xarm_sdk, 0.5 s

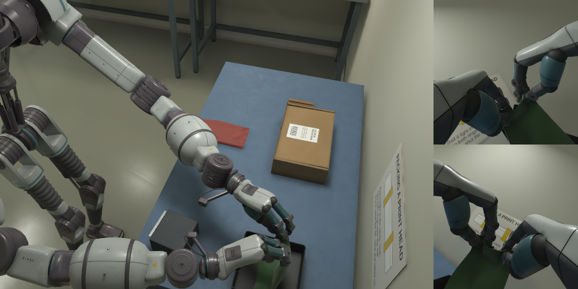R 970 -276 1035, 71 31 -63, 58 26 77, 0, tips 25 66 145, 31 81 158, 5 70 156. L 965 -201 1036, 71 -30 -64, -59 25 -77, 0, tips 23 -57 149, 31 -74 156, 6 -70 155. Base. Camera 950 -732 1939, -20 65 -74, 96 29 0
right.set_servo_cartesian([970.4, -276.0, 1034.5, 129.3, 0.2, 114.0])
right.set_gripper_position(0)
right.move_thumb(24.8, 66.3, 144.9)
right.move_index(30.7, 81.4, 157.8)
right.move_middle(5.4, 70.4, 155.6)
left.set_servo_cartesian([965.4, -200.8, 1035.6, -129.6, -0.2, -113.1])
left.set_gripper_position(0)
left.move_thumb(22.8, -56.9, 149.5)
left.move_index(30.5, -74.1, 156.3)
left.move_middle(5.8, -70.1, 155.2)
base.move(0.0, 0.0, 0.0)

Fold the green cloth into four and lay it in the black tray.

right.set_servo_cartesian([991.7, -275.6, 1013.9, 129.9, 0.4, 113.8])
right.move_thumb(27.4, 82.6, 135.0)
right.move_index(30.3, 67.8, 154.5)
right.move_middle(5.6, 68.2, 154.7)
left.set_servo_cartesian([986.4, -200.7, 1015.5, -129.8, -0.4, -113.0])
left.move_thumb(24.9, -66.5, 145.3)
left.move_index(29.4, -67.9, 154.4)
left.move_middle(6.2, -68.0, 154.4)
base.move(0.0, 0.1, 0.0)
